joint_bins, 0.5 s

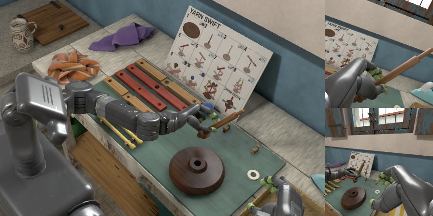R joints 27 57 37 107 104 -93 21, 386 -385 325, 13 70 -71, 94 14 31, 50, tips 15 14 124, 21 79 126, 4 79 125, -12 80 122, -28 82 109. L joints 71 17 -76 105 -1 -68 132, 571 -100 189, 49 -73 -47, -87 -43 -24, 13, tips 15 -33 124, 24 -61 125, 6 -61 125, -10 -43 56, -22 -42 51. Torso joints 238. Base. Camera -108 -576 1119, 48 50 -72, 73 -69 0

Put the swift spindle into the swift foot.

127 127 128 128 127 128 127 133 128 128 128 128 128 128 128 128 128 128 128 128 128 128 128 81 126 138 154 62 127 188 1 128 128 128 128 128 128 128 128 128 128 128 128 128 128 128 129 128 128 128
